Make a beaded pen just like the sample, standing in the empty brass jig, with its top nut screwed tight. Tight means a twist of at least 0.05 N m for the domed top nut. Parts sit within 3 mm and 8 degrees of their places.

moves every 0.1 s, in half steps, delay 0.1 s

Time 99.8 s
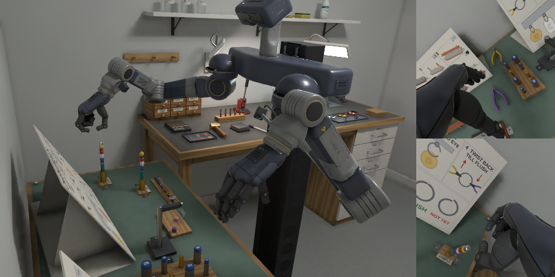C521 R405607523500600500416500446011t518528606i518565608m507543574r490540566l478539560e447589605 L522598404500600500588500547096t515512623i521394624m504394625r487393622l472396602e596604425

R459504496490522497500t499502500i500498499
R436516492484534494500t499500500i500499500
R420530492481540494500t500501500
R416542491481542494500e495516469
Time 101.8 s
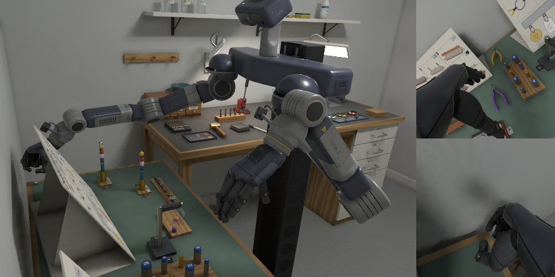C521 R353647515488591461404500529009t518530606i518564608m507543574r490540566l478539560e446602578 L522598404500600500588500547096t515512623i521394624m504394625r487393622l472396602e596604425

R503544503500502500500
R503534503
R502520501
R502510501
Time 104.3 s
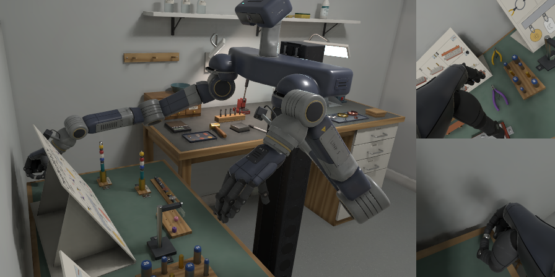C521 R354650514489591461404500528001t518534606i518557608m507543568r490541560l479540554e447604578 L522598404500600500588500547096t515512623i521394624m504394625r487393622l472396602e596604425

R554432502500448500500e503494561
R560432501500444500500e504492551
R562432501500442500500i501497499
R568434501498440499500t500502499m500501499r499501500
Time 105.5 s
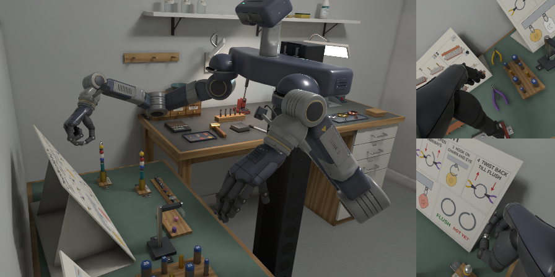C521 R403616514533592477444499417002t517534606i518557608m507544565r490542558l478541552e449601599 L522598404500600500588500547096t515512623i521394624m504394625r487393622l472396602e596604425

R578490496500442497500e492492482
R579492497501442498500e490490481
R582494497500442500500e491494477
R588496496500442500500e492498472
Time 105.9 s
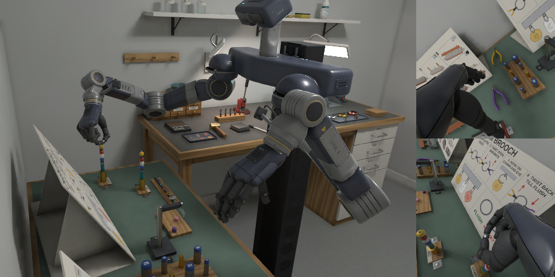C521 R418614513539592491479500402002t517534606i518557608m507544565r490542558l478541552e448600596 L522598404500600500588500547096t515512623i521394624m504394625r487393622l472396602e596604425

R590498496501442498500e495502472
R593500496500444497500e496504470
R585500496500450497500e498504472
R569500499501458498500e495496478
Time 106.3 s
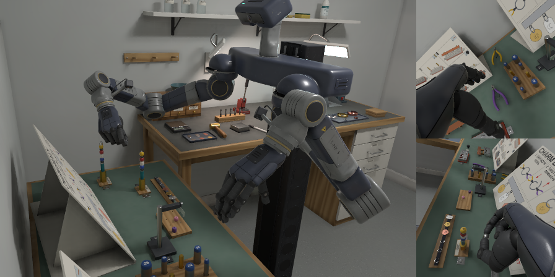C521 R438613513539592509523500403002t517534606i518557608m507544565r490542558l478541552e447601591 L522598404500600500588500547096t515512623i521394624m504394625r487393622l472396602e596604425

R547500501500472500500t501503499i501496498e495494488
R520500501500488500500e495492496
R506498502i501497498m500500501l500499501e498496499
Rt500502499m500500502r500500501
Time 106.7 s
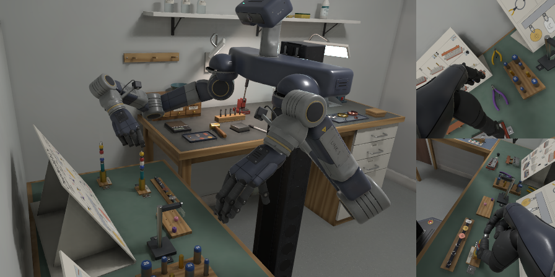C521 R448614513536592518544500410002t518534606i519557608m507544565r490542558l478541552e446600588 L522598403500600500588500547096t515512623i521394624m504394625r487393622l472396602e596604425

Rr500499502l501499502
R502508501m500500502
R504522498
R504526498
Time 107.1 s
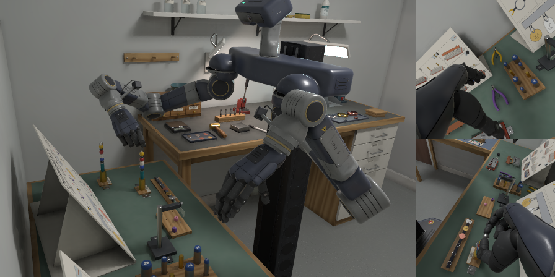C521 R448614513536591518544500410002t518534606i519557608m507544567r490541560l479540554e446600588 L522598404500600500588500547096t515512623i521394624m504394625r487393622l472396602e596604425

R503518500
R502512501
R500510503
R500506503
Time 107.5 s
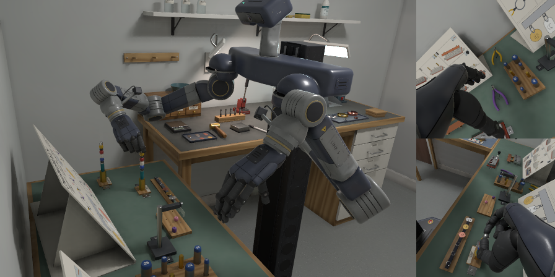C521 R449619512536591518544500410002t518534606i519557608m507544568r490541560l479540554e447603588 L522598404500600500588500547096t515512623i521394624m504394625r487393622l472396602e596604425

hold
hold
R500502503500526500500
R499502504500554500500t500503499i500496499
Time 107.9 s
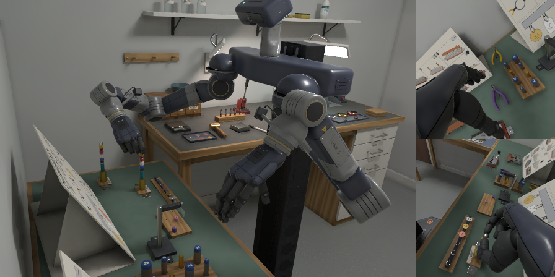C521 R449620512537591517541500409002t518534606i519557608m507544568r490541560l479540554e447603588 L522598403500600500588500547096t515512623i521394624m504394625r487393622l472396602e596604425

R498500506500562500500t500504499m500500499r500501499l500500499e529530559
R498500506500562500500i500495498m500500498
R499502504500564500500r500501498l500501498
R500502503500564500500m500500498
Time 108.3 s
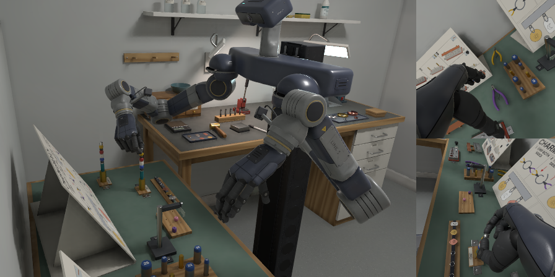C521 R448620512540591498496500400002t517534606i518557608m507544566r490542559l479540554e453609599 L522598404500600500588500547096t515512623i521394624m504394625r487393622l472396602e596604425

R502502504500564500500
R500502506500564500500e531520535
R500502506500562500500
R502502504500562500500
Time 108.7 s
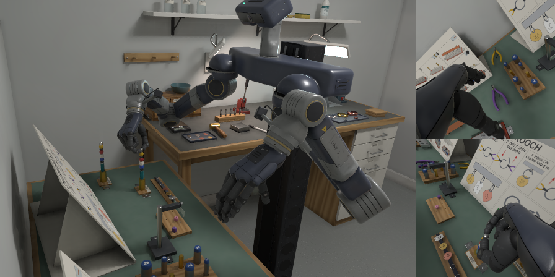C521 R448620512534591478445500417002t517534606i518557608m507544565r490542558l478541552e462616608 L522598404500600500588500547096t515512623i521394624m504394625r487393622l472396602e596604425

R502502504500564500500
R502502504500564500500
R503502503500562500500
R505502504500562500500
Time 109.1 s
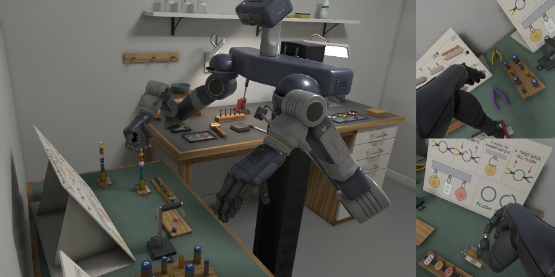C521 R448620511519591464413500452002t517534606i518557608m507544565r490542558l478541552e464619607 L522598404500600500588500547096t515512623i521394624m504394625r487393622l472396602e596604425

R505502504500562500500e477496459
R503502503500560500500
R502500501500538500500
hold
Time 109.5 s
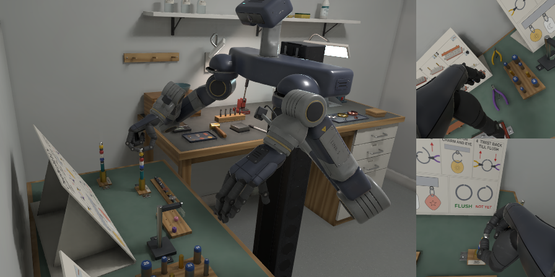C521 R447620511505591459401500487002t517534606i518557608m507544565r490542558l478541552e460619600 L522598404500600500588500547096t515512623i521394624m504394625r487393622l472396602e596604425

hold
Rt501502499i501497498
Rt501503499m500500501l500500501
Rt501502499i501497499
